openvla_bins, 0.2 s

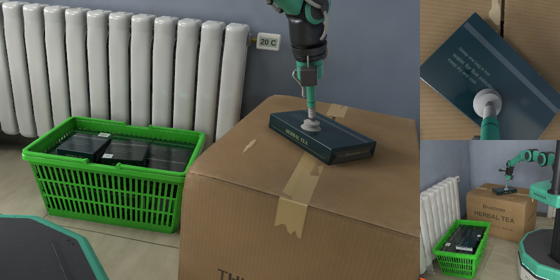R 232 -24 855, 18 83 52, 95 0 -32, 40. Camera 758, 7 -91 -40

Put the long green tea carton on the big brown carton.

126 120 123 129 130 124 255
